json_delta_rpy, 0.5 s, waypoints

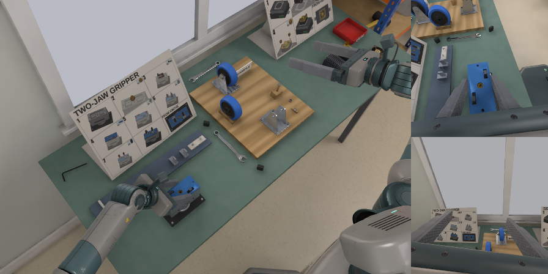R 500 -341 515, 94 17 -30, 10 -97 -24, 128. L 553 59 121, 0 -66 -75, -100 0 0, 55. Base. Camera 173 350 1212, 37 -38 -85, -66 -75 4

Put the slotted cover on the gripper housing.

{"right": {"position": {"x": 0.3, "y": -0.2, "z": -0.2}}, "left": {"position": {"x": 0.2, "y": -0.2, "z": -9.5}, "rotation": {"roll": -0.2, "pitch": -0.2, "yaw": -0.5}, "grip": 0.35}}
